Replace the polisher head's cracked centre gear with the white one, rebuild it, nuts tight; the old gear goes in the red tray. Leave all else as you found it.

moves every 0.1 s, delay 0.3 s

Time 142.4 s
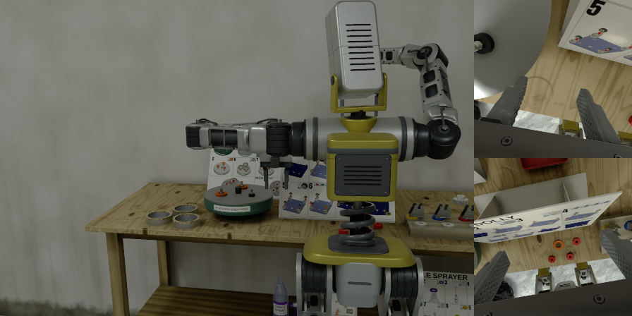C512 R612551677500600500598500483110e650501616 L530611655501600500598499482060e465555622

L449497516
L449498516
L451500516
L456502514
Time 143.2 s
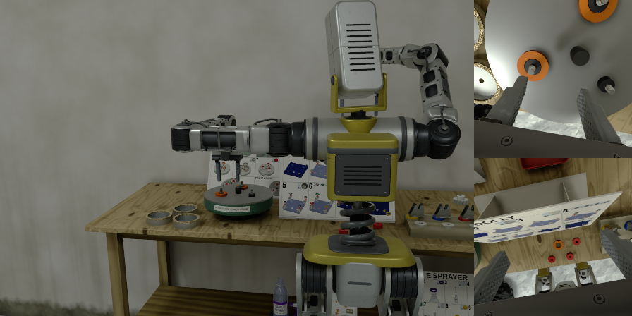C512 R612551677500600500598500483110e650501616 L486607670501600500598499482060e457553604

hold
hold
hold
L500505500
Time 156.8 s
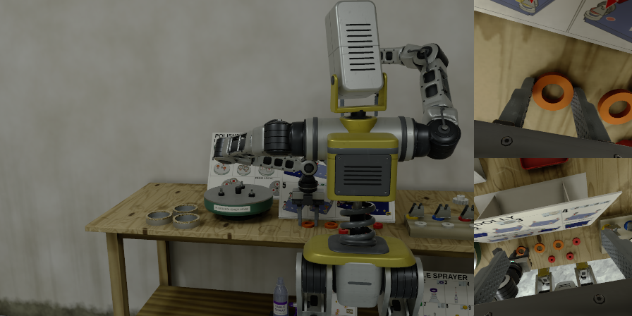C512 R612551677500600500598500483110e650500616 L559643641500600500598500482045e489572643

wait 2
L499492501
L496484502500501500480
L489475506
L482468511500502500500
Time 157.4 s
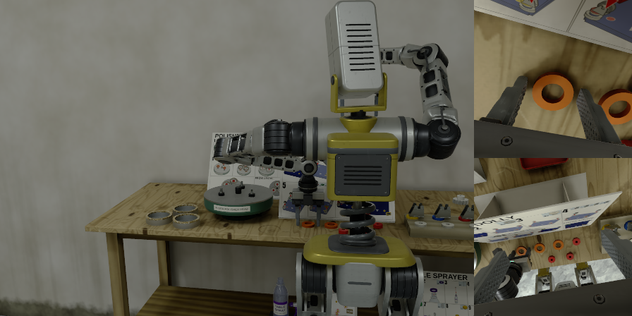C512 R612551677500600500598500483110e650500616 L559643641500600500598500482060e489572643

L473466516500503500500
L467466519500504500500
L464467521500504500500
L463469521500504501500
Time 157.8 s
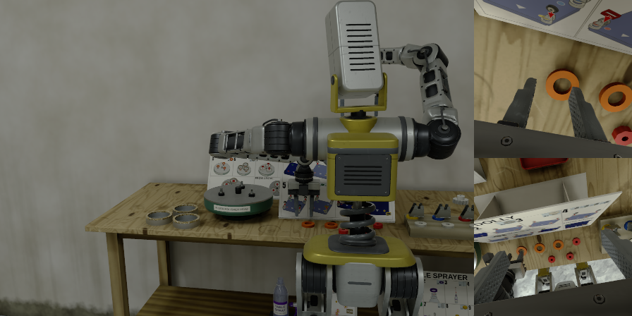C512 R612551677500600500598500483110e650500616 L555632644500600500598500481040e483566640

L461472522500504501500
L460475523500504500500
L458481524500503500500
L456486525500503501500
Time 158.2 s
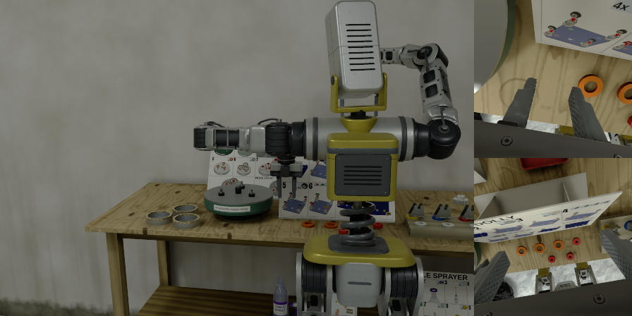C512 R612551677500600500598500483110e650500616 L539618652500600500597500475040e471558630

L455491526500504501500
L455496527500504500500
L456500525500504500500
L460503522500504501500
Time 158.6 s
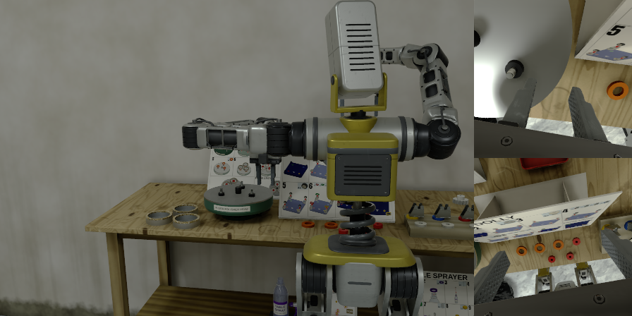C512 R612551677500600500598500483110e650500616 L521609663500600500595500470040e463554619

L472507516500503501500e499498499
L483509510500502501500
L492506505
hold
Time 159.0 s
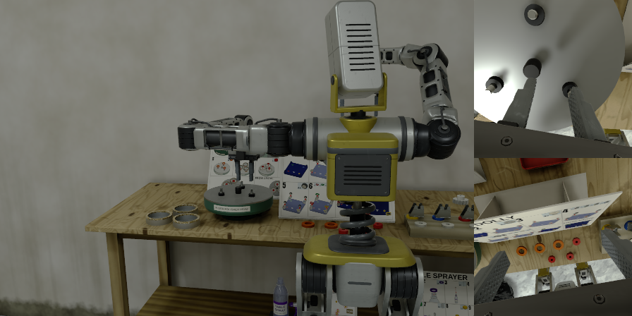C512 R612551677500600500598500483110e650500616 L502608674501600500593499464040e461554615

hold
hold
L500503500
L500507500
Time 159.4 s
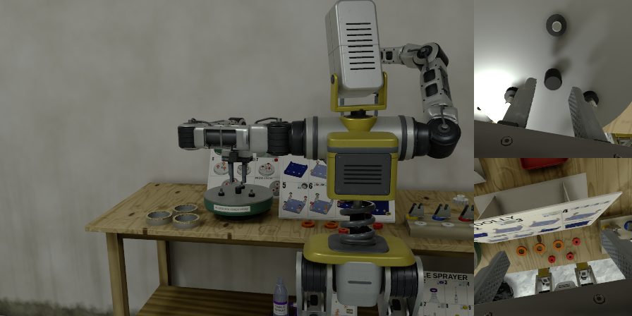C512 R612551677500600500598500483110e650500616 L497611677500600500593500462040e461554615

L500511500
L501514501
L500515501
L500514500
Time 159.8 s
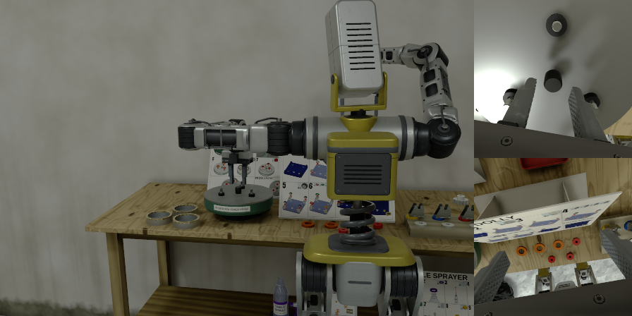C512 R612551677500600500598500483110e650500616 L497613677500600500593500462040e461554615

L500511500
L500509500
hold
hold
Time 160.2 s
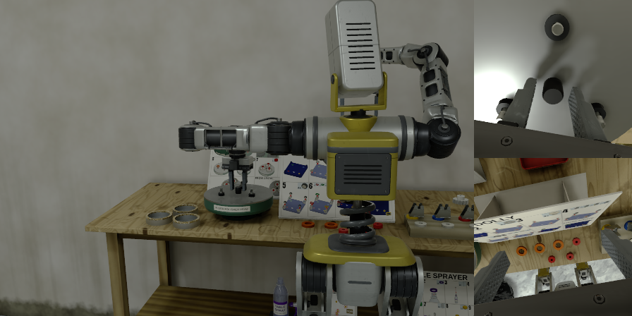C512 R612551677500600500598500483110e650500616 L497619677500600500593500462040e462555615

L501500500
hold
L500500500501500500460
hold
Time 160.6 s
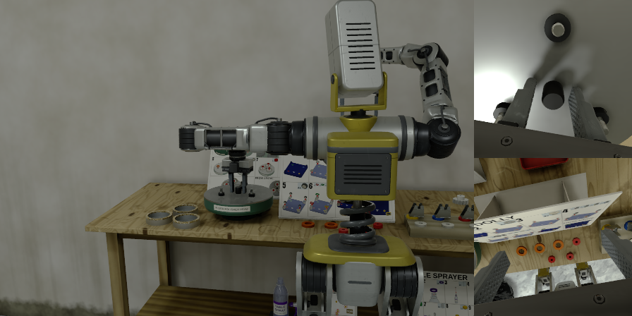C512 R612551677500600500598500483110e650500616 L497621677500600500593500462040e462556615

L500500500500500500500
hold
hold
hold
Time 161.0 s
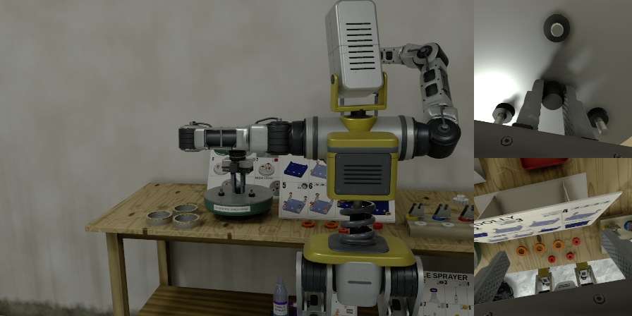C512 R612551677500600500598500483110e650500616 L498621677500600500593500462023e461556615

L500495500
L500488500
L500480500
L500475500
L499471500
L495473500
L486479499
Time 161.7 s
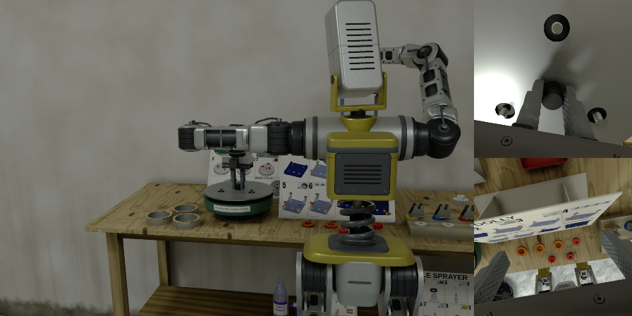C512 R612551677500600500598500483110e650500616 L497616677500600500593500462023e461555615

L475486498
L462493497
L454497497
L450499496
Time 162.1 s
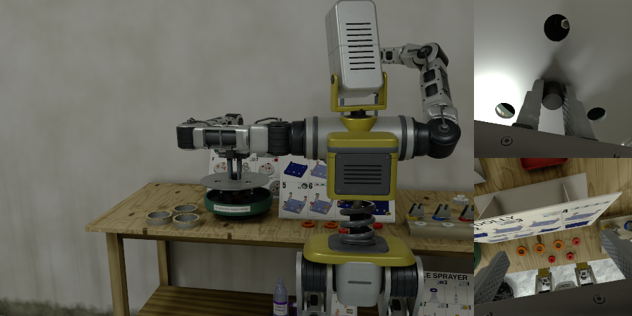C512 R612551677500600500598500483110e650500616 L493606677500600500592500462023e460553613

L450499496
L450499496
L451499496
L451500496
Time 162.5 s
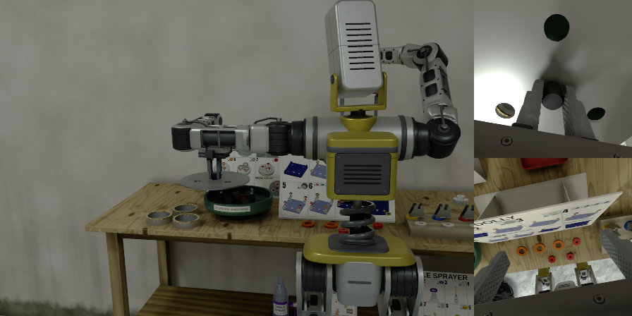C512 R612551677500600500598500483110e650500616 L473606676500600500592500462023e458553606

L451502496
L452507496
L455513497
L461521498
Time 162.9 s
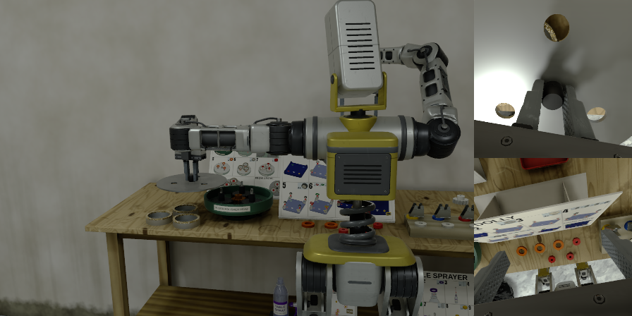C512 R612551677500600500598500483110e650500616 L451607674500600500592500462023e457553602

L468529498
L478536498
L486538499
Re500501500 L493534499e505507514
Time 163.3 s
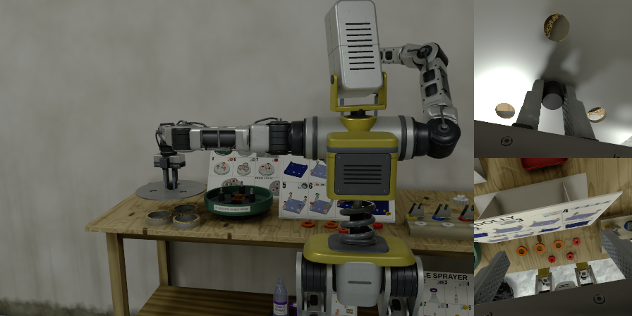C512 R612551677500600500598500483110e650500616 L432615673500600500593500462023e457554605

L498526500
L500514500
L500506499
L500500500
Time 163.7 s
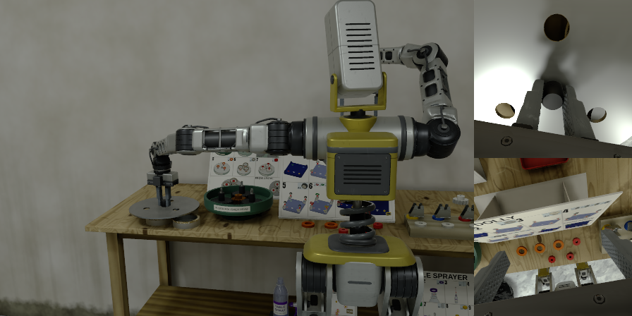C512 R612551677500600500598500483110e650500616 L426631673500600500593500462023e460557611

hold
L501498500
hold
L500497500
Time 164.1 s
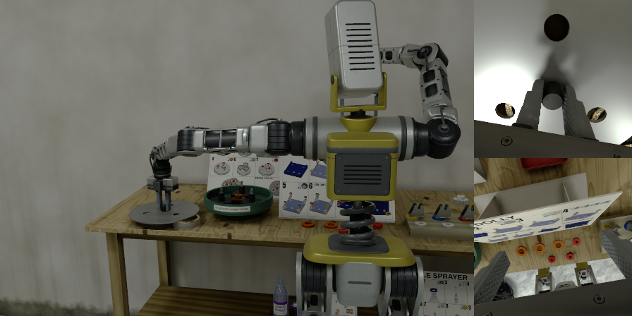C512 R612551677500600500598500483110e650500616 L426635673500600500593500462023e460559613

hold
hold
hold
L501500500500500500517
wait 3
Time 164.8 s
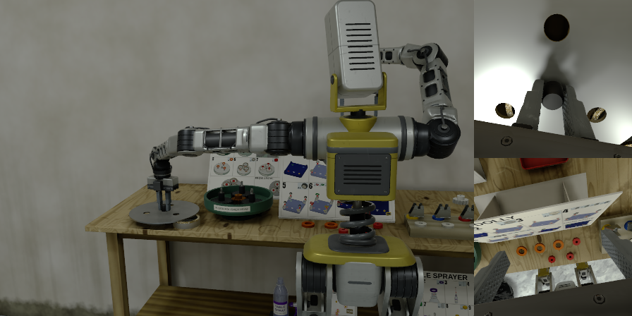C512 R612551677500600500598500483110e650500616 L426635673500600500593500462024e461559613

hold
hold
L500494499
L500488499
L500480500
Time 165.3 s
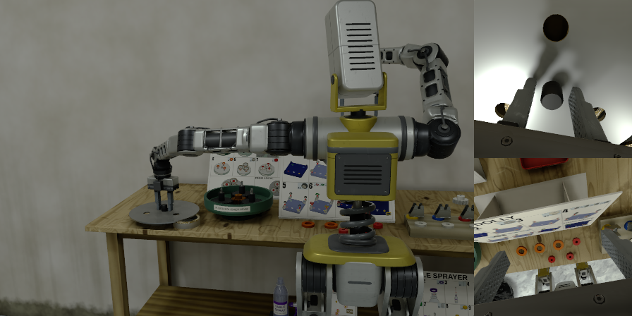C512 R612551677500600500598500483110e650500616 L426635673500600500593500462040e461559613

L500473500
L500468500
L500467499
L500472500
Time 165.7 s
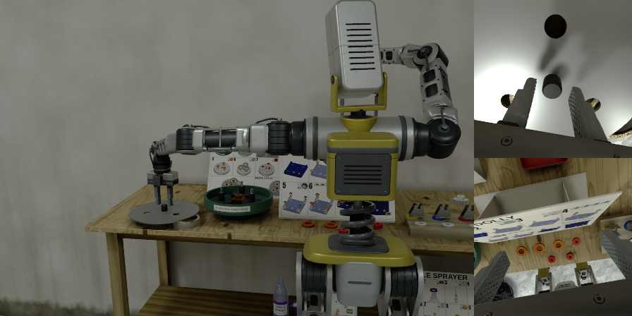C512 R612551677500600500598500483110e650500616 L426628673500600500593500462040e460557611

L500479500
L500489500
hold
hold
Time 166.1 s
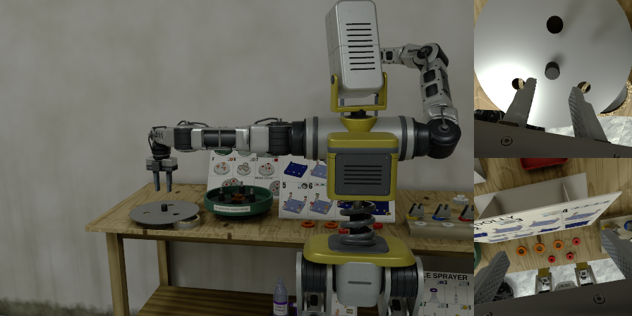C512 R612551677500600500598500483110e650500616 L426615673500600500593500462040e459554608

hold
L500500500 B500500503
B500500512
B500500526
R499500500 L499500499 B500500539
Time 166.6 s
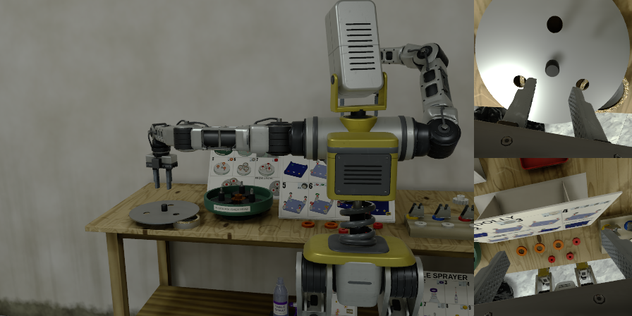C512 R612551677500600500598500483110e650500616 L426613673500600500593500462040e458554608

B500500550
R499500500 L499500499 B500500560
R499500500 L499500499 B500500567
B500500571
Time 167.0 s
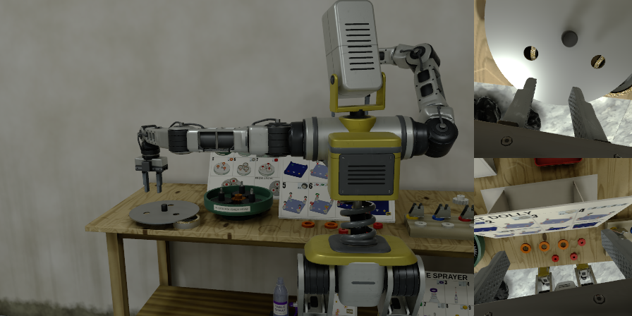C512 R601551679500600500600500492110e646500620 L416613658500600500596500471040e455554599

L500500499 B500500573
B500500573
B500500570
B500500565
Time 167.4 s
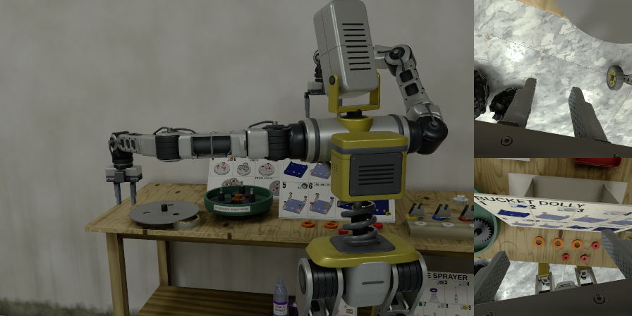C512 R576551681500600500599500512110e633500632 L400613621500600500600500491040e450554573

B500500557
L500500501 B500500546
B500500535
B500500522
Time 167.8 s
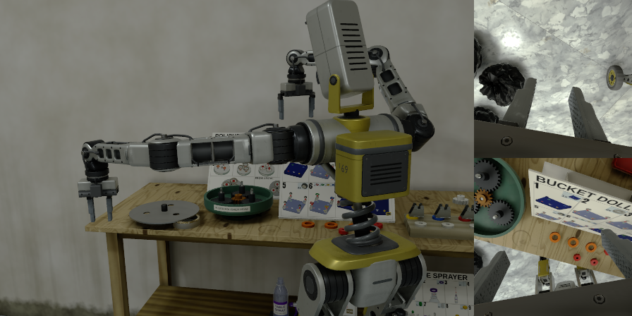C512 R551551677500600500594500533110e616500642 L391613582500600500599500512040e451554545

R501500501 L500500501 B500500509
L501500502
B500500501
B500500504
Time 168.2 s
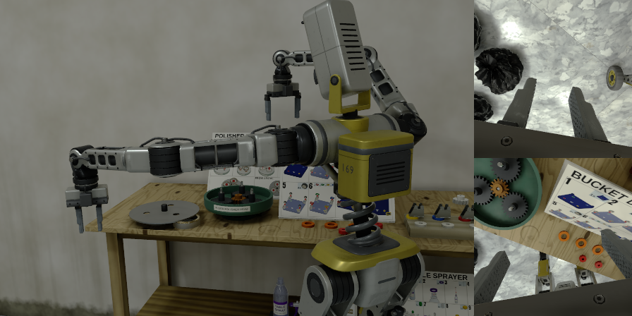C512 R540551674500600500591500541110e607500645 L390613564500600500598500521040e453554530

L499500499 B500500506
B500500507
R501500500 B500500508
B500500509
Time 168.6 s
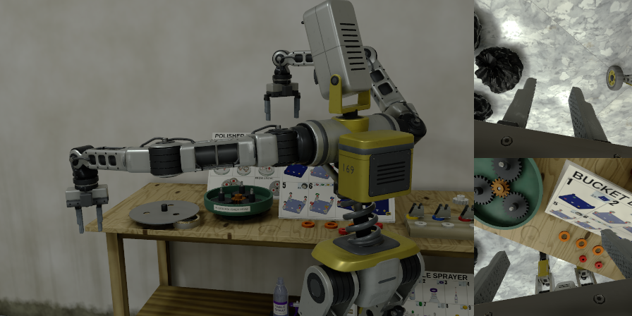C512 R540551674500600500591500542110e607500645 L390613564500600500598500522040e454554530

B500500511
B500500512
B500500513
B500500514
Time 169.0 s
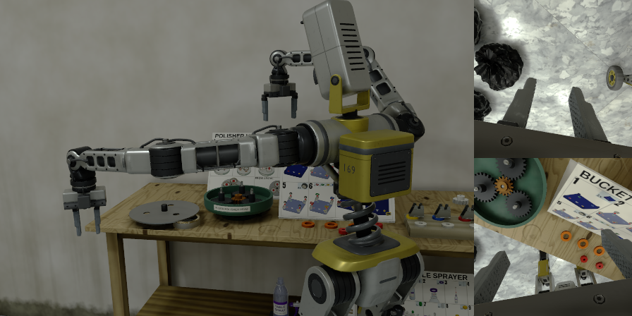C512 R537551673500600500590500544110e605500646 L390613559500600500597500524040e454554527

B500500515
B500500515
B500500516
B500500517
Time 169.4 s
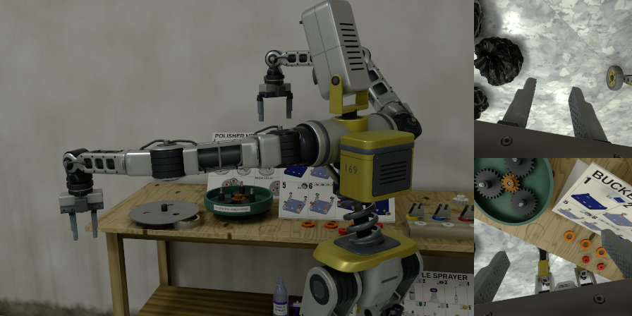C512 R533551671500600500588500548110e601500647 L390613551500600500596500528040e456554522

B500500517
B500500517
B500500517
B500500518
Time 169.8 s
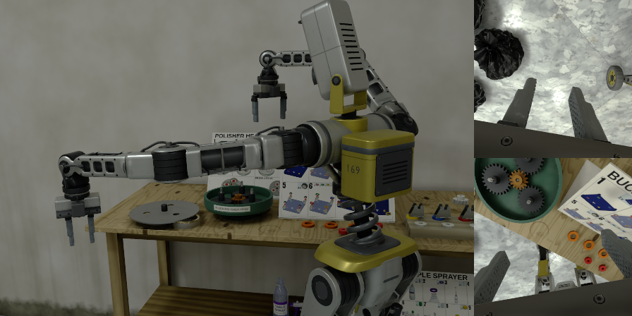C512 R527551668500600500585500552110e597500648 L391613541500600500594500533040e458554515

B500500517
B500500517
B500500517
B500500516
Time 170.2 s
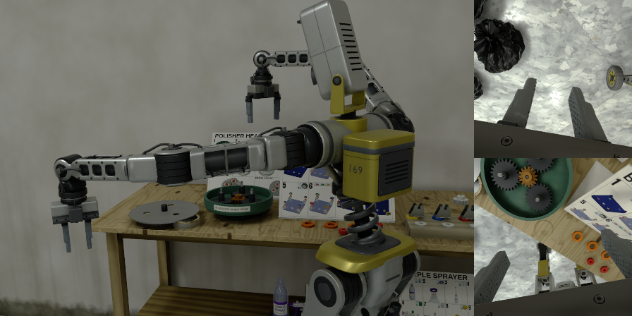C512 R522551665500600500582500557110e592500648 L392613531500600500592500538040e461554509

B500500515
B500500500
hold
hold
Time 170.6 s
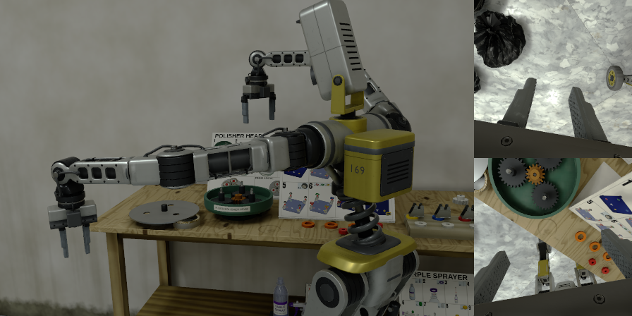C512 R518551663500600500580500560110e589500649 L393613525500600500591500541040e463554504

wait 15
R501500501 L500500502 B500500496
R503500502500501500500 L499500506500501500500 B500500492
R503500503 B500500502
R499500500500500500500 L500499498500500500500
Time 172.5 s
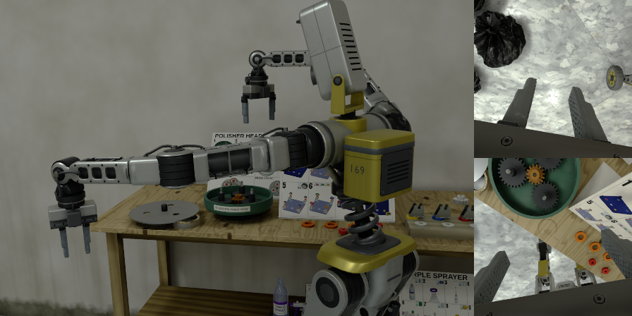C512 R518551663500600500580500560110e589500649 L394613525500600500591500541040e463554504

R496501498500499500500 L501500493500499500500 B500500499
R499501501 L500501502
R503500502 L499500505
R501500500500501500460 L500499500
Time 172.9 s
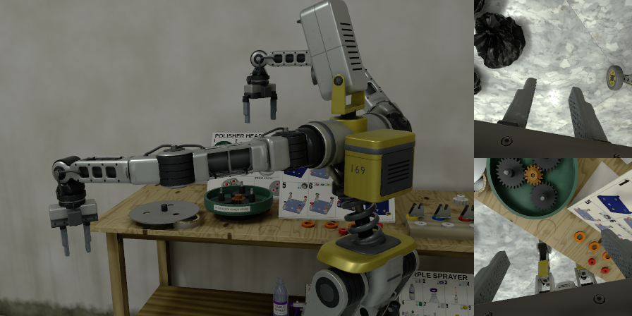C512 R519550663500600500581500559110e589500649 L394613525500600500591500541040e463554505

R496507501500503500460 L501499497
R493516503499505500460 L501500497
R489526505499509500471e490514508 L500500498
R486534507500514500500e487518510 L500500499
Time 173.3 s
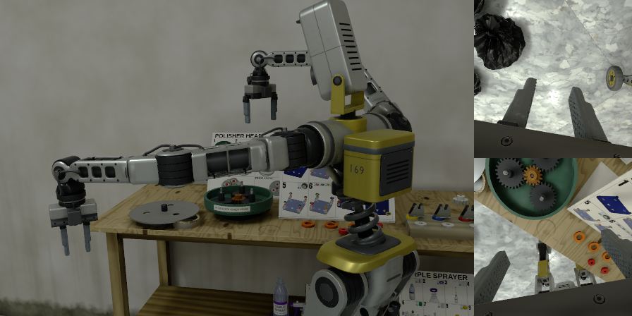C512 R519551664500600500581500558105e590500649 L393613528500600500592500540040e462554506

R485540509500516500500
R484542510500516500500e484523509
R484543510500517500500e482526509
R483543510500517500500
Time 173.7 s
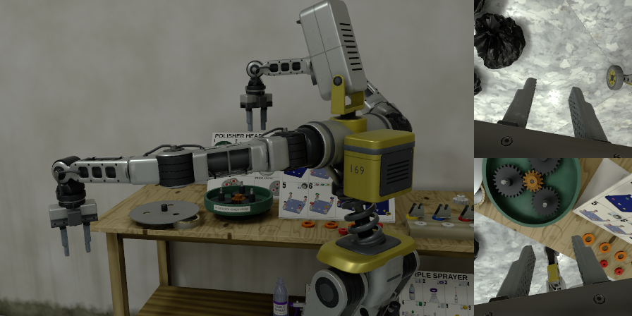C512 R515561666500600500589500547045e586506652 L393613526500600500592500540040e462554505

R484543510501517501500e482529507
R484543510501516501500e483532506
R484542510500516501500e481531501
R484542509500517500500e481536499
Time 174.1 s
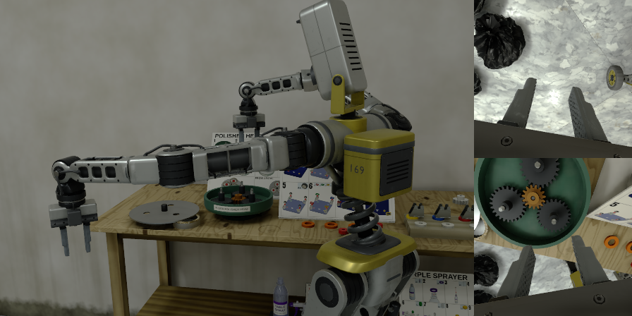C512 R508580670501600499597500522045e578517655 L393613527500600500592500540040e462554505

R485542509500517500500
R488541507500516500500
R493534505501512501500e491527499
R496526502501509501500e497520501
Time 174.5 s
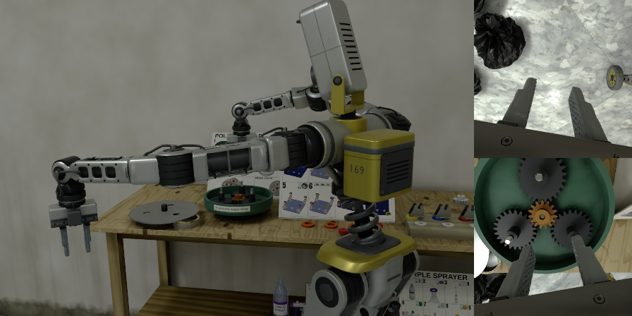C512 R501599674500600500600500497045e570532656 L393613526500600500592500540040e462554505

R499515501500506500500
R499505500500502500500
hold
hold
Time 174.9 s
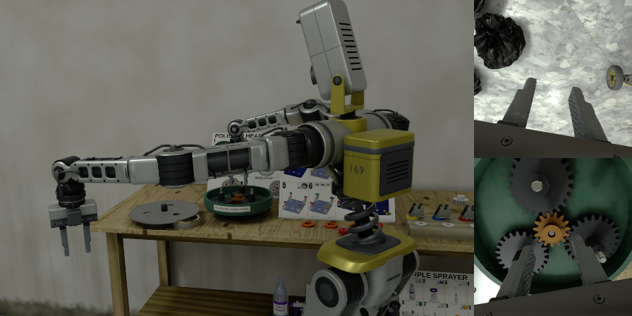C512 R498614677500600500597500477045e565544655 L393613527500600500592500540040e462554505

R500503500
R500507500
R500512500
R500515500
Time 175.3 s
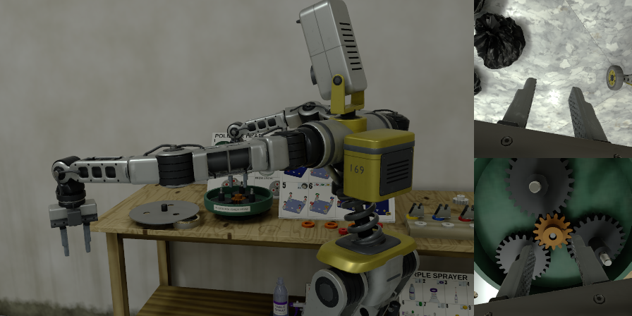C512 R497615677500600500597500476045e564545655 L393613526500600500592500540040e462554505

R500516500
R500515500
R500512500
R500509500
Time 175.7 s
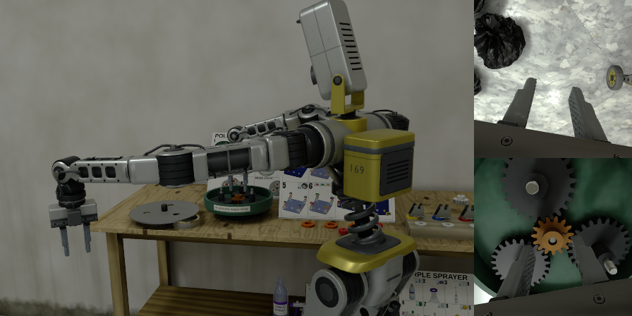C512 R497620676500600500597500476045e564548654 L393613527500600500592500540040e462554505

R500505501
hold
R500500500
hold
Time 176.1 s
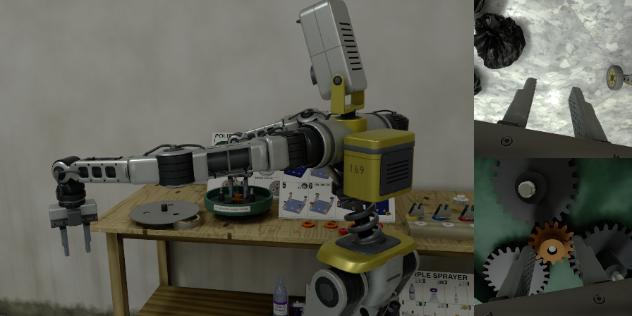C512 R497626676500600500597500476045e563552654 L393613527500600500592500540040e462554505

R500500500500500500460
R500500500500500500460
R500500500500500500467
hold
hold
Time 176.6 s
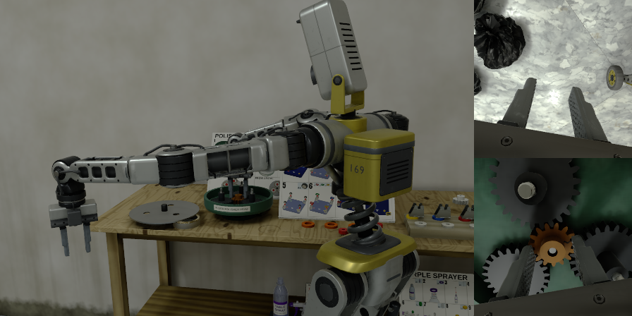C512 R497626677500600500597500476033e563552654 L393613527500600500592500540040e462554505

hold
R500494500
R500488500
R500481500
R501476500
R504472502
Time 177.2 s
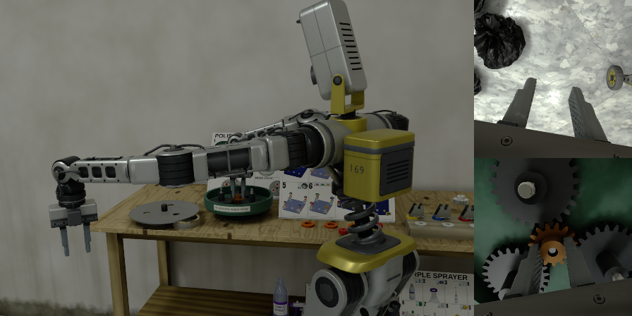C512 R497625676500600500597500476027e563552654 L393613527500600500592500540040e462554505

R509470503
R517466506500501500500
R524462509
R530460511500501500500
